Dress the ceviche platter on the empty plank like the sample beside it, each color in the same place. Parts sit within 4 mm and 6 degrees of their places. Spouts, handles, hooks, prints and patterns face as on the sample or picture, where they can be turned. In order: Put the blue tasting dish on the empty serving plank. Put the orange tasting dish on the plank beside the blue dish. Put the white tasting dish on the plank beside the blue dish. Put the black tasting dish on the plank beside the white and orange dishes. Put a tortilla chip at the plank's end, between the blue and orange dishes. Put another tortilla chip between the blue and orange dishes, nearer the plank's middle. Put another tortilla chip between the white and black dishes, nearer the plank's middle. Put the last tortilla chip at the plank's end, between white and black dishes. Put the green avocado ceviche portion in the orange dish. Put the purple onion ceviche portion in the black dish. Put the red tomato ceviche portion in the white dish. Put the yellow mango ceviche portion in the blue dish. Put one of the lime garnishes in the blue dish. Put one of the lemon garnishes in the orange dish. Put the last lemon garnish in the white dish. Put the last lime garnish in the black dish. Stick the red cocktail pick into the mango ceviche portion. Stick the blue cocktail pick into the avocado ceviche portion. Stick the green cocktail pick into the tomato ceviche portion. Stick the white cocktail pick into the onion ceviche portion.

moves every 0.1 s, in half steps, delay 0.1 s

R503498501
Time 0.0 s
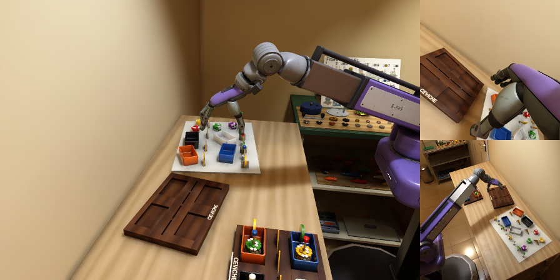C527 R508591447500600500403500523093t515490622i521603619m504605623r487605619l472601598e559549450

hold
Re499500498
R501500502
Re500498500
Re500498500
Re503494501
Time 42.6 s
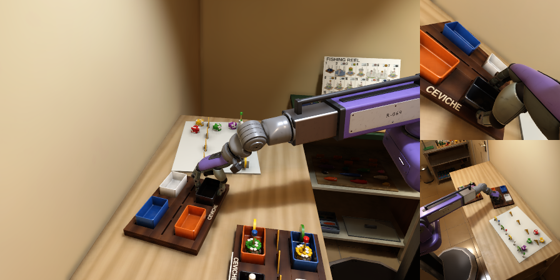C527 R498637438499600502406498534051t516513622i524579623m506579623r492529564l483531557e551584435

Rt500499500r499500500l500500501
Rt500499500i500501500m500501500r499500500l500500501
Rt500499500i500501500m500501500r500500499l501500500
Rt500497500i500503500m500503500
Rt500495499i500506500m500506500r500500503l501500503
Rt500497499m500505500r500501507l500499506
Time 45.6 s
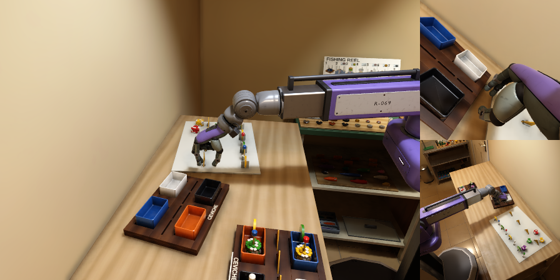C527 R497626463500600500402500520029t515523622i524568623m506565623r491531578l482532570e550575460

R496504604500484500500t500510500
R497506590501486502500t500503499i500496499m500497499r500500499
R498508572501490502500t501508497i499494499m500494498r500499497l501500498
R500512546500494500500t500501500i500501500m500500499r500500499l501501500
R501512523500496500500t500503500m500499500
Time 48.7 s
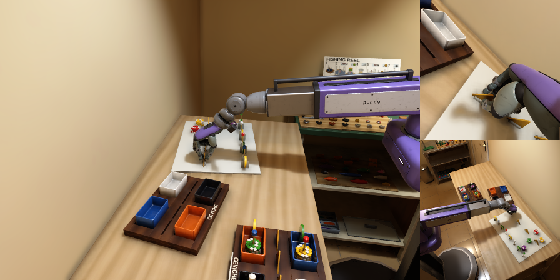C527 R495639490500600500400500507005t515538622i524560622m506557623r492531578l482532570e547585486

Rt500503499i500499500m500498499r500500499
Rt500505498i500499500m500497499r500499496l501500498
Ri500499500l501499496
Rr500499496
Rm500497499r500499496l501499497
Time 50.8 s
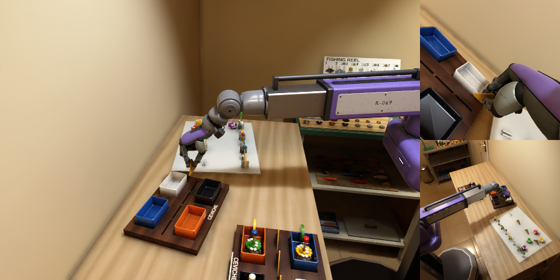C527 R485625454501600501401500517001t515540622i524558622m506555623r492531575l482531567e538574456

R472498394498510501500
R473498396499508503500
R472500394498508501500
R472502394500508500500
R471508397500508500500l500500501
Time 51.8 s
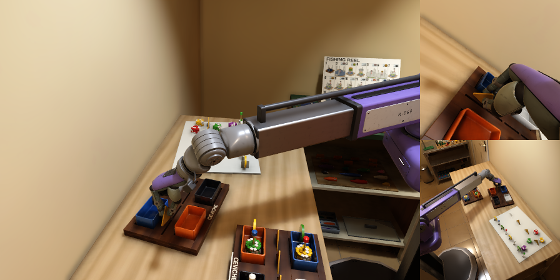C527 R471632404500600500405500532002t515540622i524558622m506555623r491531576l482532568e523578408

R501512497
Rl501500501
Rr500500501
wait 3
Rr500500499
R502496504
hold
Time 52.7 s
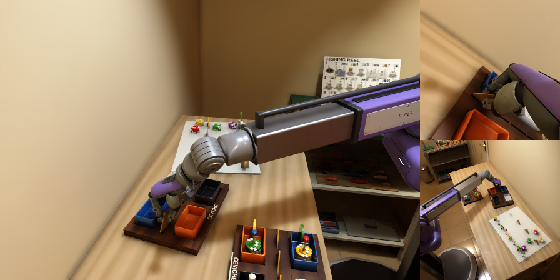C527 R471634403500600500405500532002t515540622i524558622m506555623r491531577l482531569e522581406

Rt500501499
hold
hold
R503498497504484500500
R502498495511472500500
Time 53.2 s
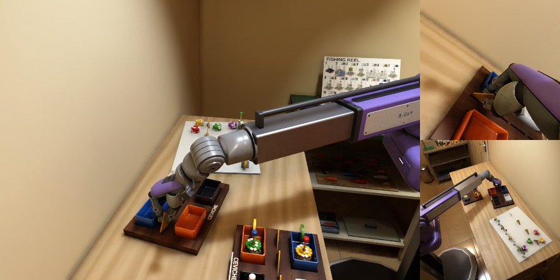C527 R470634403500600500405500532002t515540622i524558622m506555623r491531577l482531569e522581406

R503502497511476500500
R502506499506488499500t500502500
R503508501500496500500r500500499
R503508503494500502500r500500498
R502506506490500502500l501500500
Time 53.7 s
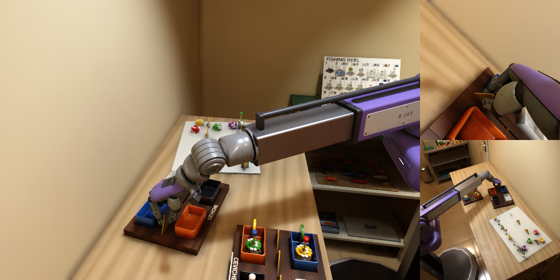C527 R471636402500600506401499517002t515540622i524558622m506555623r491531577l482531569e522583407

R503504507486500502500t500501499r500500499
Rt500501500m500499500r500499500l500501500
Rt500499500m500501500r500500501l500500501
R501498502i500501500
Rt500499500i500502500m500501500
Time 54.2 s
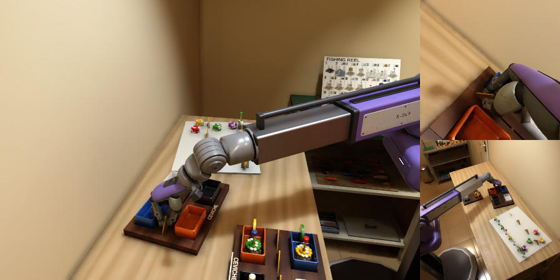C527 R471637403499600499401499517002t515540622i524558622m506555623r491531577l482532569e523584410

Rt500498500m500502500
Rt500495500i500504501m500504500
Rm500505500l500501501
Ri500502500
Ri500499500
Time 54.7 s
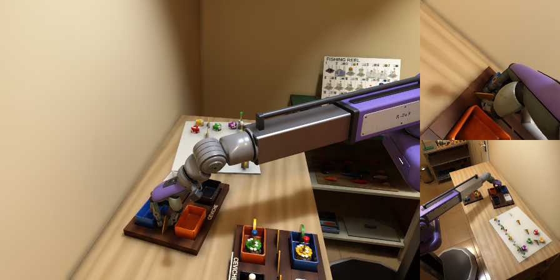C527 R471637403499600499401499517011t515535622i524563623m506560623r491531578l482532570e523584411

hold
hold
R503486501
R503474503
R504460509
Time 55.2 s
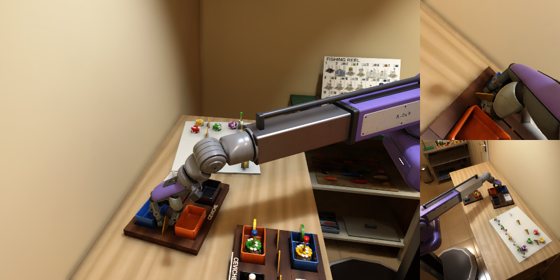C527 R471636403499600499401499517012t515534622i524561623m506561623r491531578l481532570e523584411

R507454521
R513462551
R519474581500498500500
R525484605500496500500
R527490610
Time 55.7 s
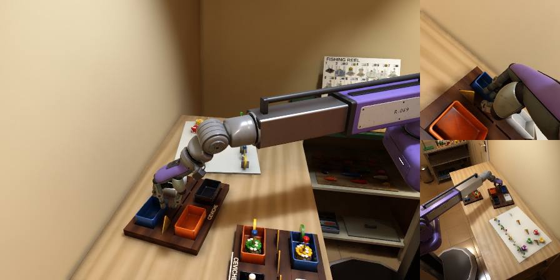C527 R473628413499600499401499517012t515534622i524561623m506561623r491531578l481532570e526576419

R528494612500498500500
R526496613500496500500
R527496615
R526498613502496499500
R527498610
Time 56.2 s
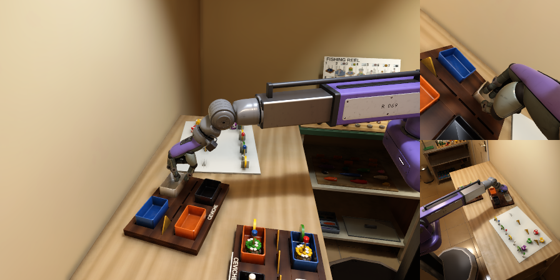C527 R479626442499600498401499513012t515534622i524561623m506561623r491531578l481532570e533575445

R528498612500496500500
R527498615500496500500
R526498613
R525498611502498499500
R528498612502496499500
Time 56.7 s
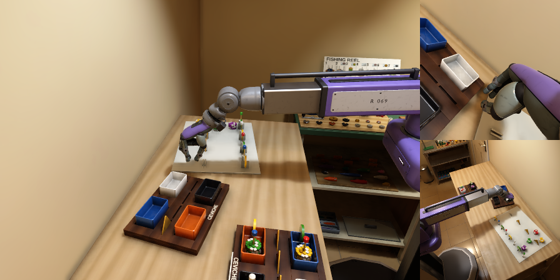C527 R486627470499600499401499510012t515534622i524561623m506561623r491531578l481532570e539575470

R528498612
R526500613502498499500
R526502613502496499500
R527502610
R524504598500498500500
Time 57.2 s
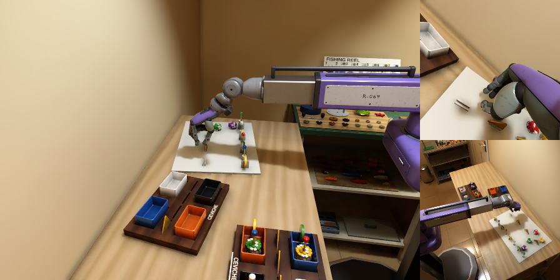C527 R492627499500600499400500507012t515534622i524561623m506561623r491531578l481532570e544575494

R520508583
R514512553
R508512529
R505508511
hold
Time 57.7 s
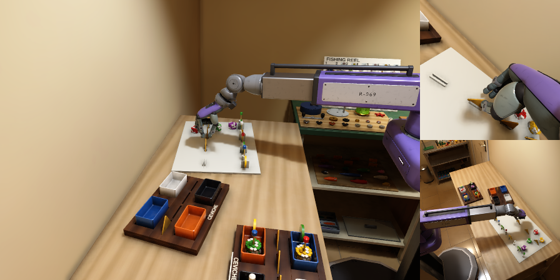C527 R496630517500600499400500506012t515534622i524561623m506561623r491531578l481532570e548578510

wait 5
R502498499
hold
hold
hold
R498504501
R496512502503500501500
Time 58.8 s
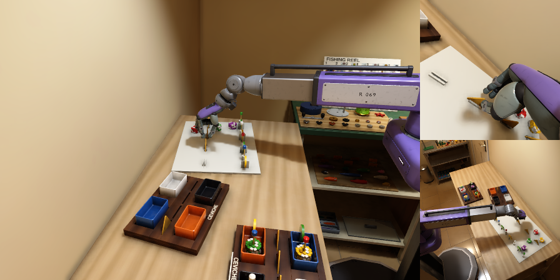C527 R496630517500600499400500506012t515534622i524561623m506561623r491531578l481532570e548578510

R498526501
R503534501
R503532501
R501522502
R502512499
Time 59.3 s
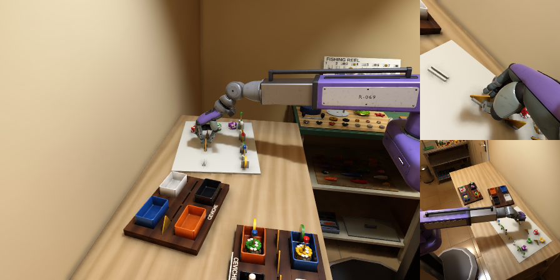C527 R496637518500600501400500506012t515534622i524561623m506561623r491531578l481532570e547583510

hold
hold
Rt500503500i500498500m500498500
Rt500505500i500495499m500495500
Rt500505498i500498499m500498499r500500499l501500500
Rt500501500m500499500r500500501l501501501
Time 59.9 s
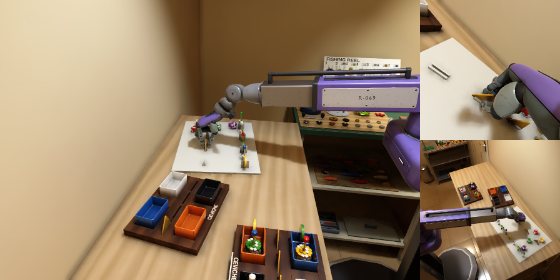C527 R496639517500600501400499506008t515537622i524559622m506559623r491531578l481532570e547585509

Rt500500499i500501500m500499500
Rt500503499i500498500m500497499r500500498l501500499
Rr500499496l501499497
Rl501499496
Rm500499500r500499496l501499496
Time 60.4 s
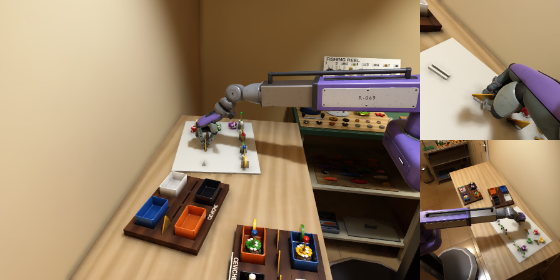C527 R496638517500600501400499506002t515540621i524557622m506556622r491531577l482532569e547585509

Rr500499496
R503492501r500499496l501500498
R503482501t500503500r500500496
R499468494r500500497
R497450482m500498499
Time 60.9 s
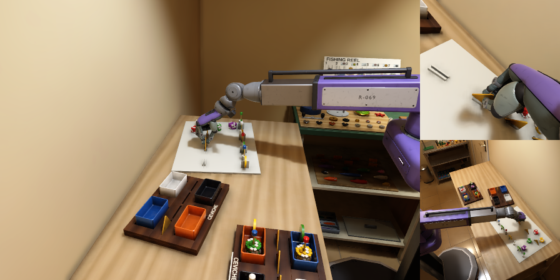C527 R496636517499600501400499506001t515541621i524557622m506556623r492530572l483531564e547584509

R493442457500502500500i500498500m500497499
R489446429500506500500
R484458407500508500500t500502499i500499500m500498500r500500499
R481470395500508500500m500499500r499500500l500500502
R478482392498508501500t500501500r500500501l500500503
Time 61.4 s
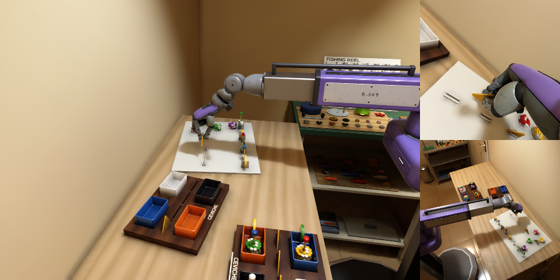C527 R493624501500600501401500510001t515541622i524556622m507556623r492530571l483531564e545573497

R480490391498508501500r500500502
R479496389500508500500l500501503
R480498391500508500500t500501499i500501500r500501501l500501503
R480498391498508501500r500501501
R481498393498508501500
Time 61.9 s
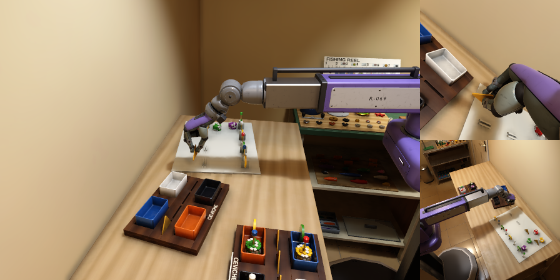C527 R487623473500600501402500518002t515540622i524557622m507556623r492531575l482532567e540572471

R480498391498508501500r500500501
R480498391498510501500t500502500i500499500
R481500393500510500500t501504499i499498499m500498499r500499498l501500500
R481504393500508500500r500499496l501500498
R481510393498506501500
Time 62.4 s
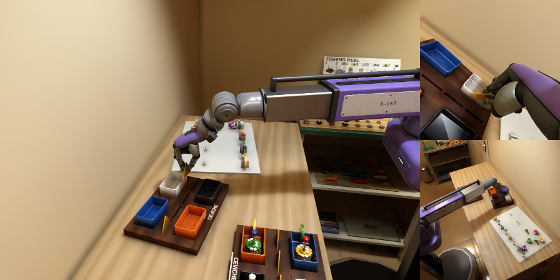C527 R481623444500600501403500526001t515541622i523557622m507556623r492531575l482532568e535572446

R481516393498506501500l501500498
R483524405498506501500i500498500r500500497
R488536427500506500500m499498499l501500499
R493540453500504500500
R498532479t500504499r500500498
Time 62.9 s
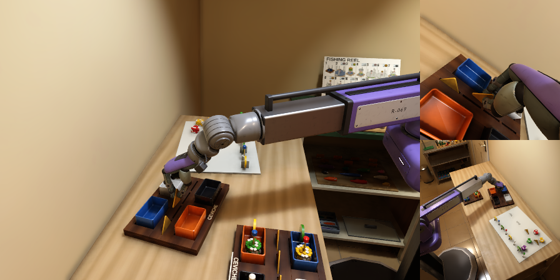C527 R476630420500600501405500531000t516541622i523557622m506555623r492530572l483531564e529577423

R500518496
Rt500502499i500499500
R503500501m500499500r499500500l500500501
Rt500501499i501500500r499500501l500500502
Rr499500502l500500503
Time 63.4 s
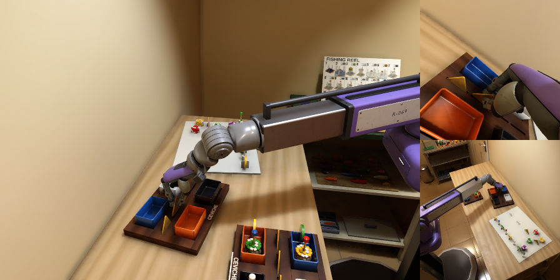C527 R476634418500600500405500532001t515540622i524557622m506556623r492530572l482531564e528581420

Rt500501500r500500502
Ri499500500r500500502l501501503
Rt500501500
R502498504l500501502
Rm501500500r500500501
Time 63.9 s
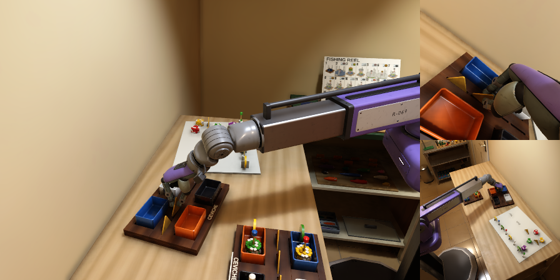C527 R476634418500600500405500532002t515540622i523557622m506555623r492530575l482532567e528581420

hold
hold
R501496497510492498500l501500501
R501496493520484496500m499500500
R501502493516488497500
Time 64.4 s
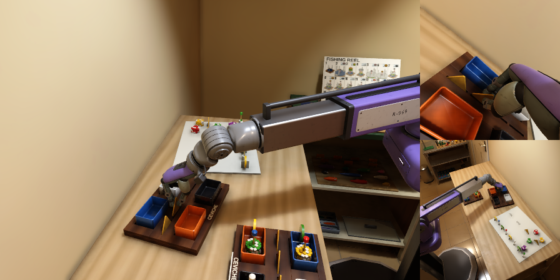C527 R476634418501600505404499528002t515540622i523557622m507556623r492530576l482532569e528581419

R502506499508496499500
R502508504500500500500
R502508504496500502500
R502508506490500502500
R503504507486500504500t500501500
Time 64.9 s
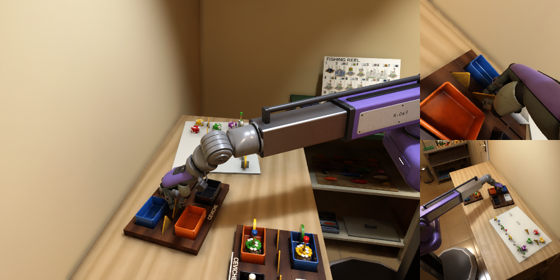C527 R476636418501600509403499524002t515540622i523557622m506556623r492530577l482532569e527583417

Rt501500500
R503498503496500502500t500499500
Ri500501500m500501500
Rt500499500i500502500m500502500
Rt500498500
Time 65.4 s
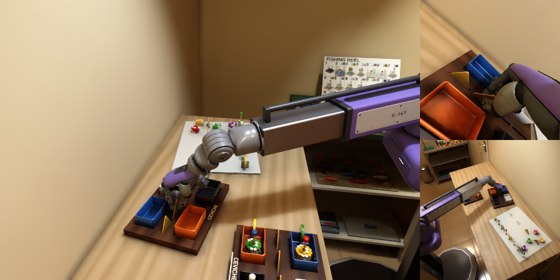C527 R476637419499600503403499524004t515539622i523558622m506557623r492530577l482532569e529584420

Rt500496500i500504501m500505500r500500501l500500501
Rt500496500i500503501m500504500r500501501
Ri500501501l500501502
hold
Rt500499500
hold
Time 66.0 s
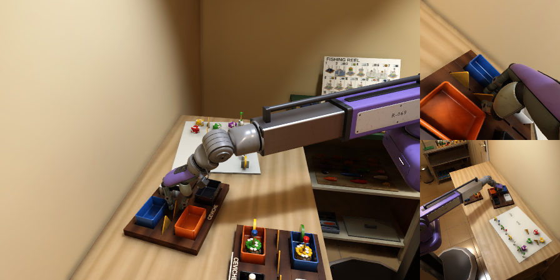C527 R476637419499600503403499524012t515534622i523561623m506562623r492531578l482532570e529584420

hold
R503488501
R503474501
R503456501
R503448507
R509460542500498500500
R515476581
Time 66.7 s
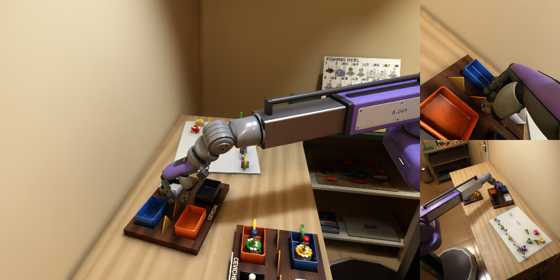C527 R476630419499600503403499525012t515534622i523561623m506562623r492531578l482532570e529578421

R519490605498496501500
R522494612498496501500
R523496614499496498500
R523498614500494500500
R521498615500494500500
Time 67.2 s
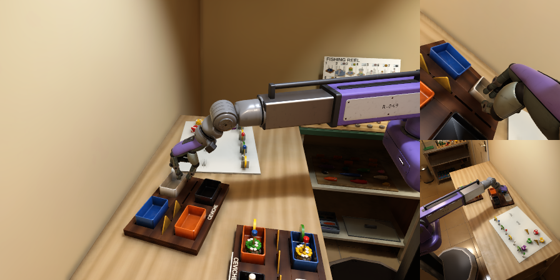C527 R481627444499600502402499521012t515534622i523561623m506562623r492531578l482532570e534575443

R521498615500496500500
R521498615500496500500
R523498614500494500500
R523498616500494500500
R521498615500494500500
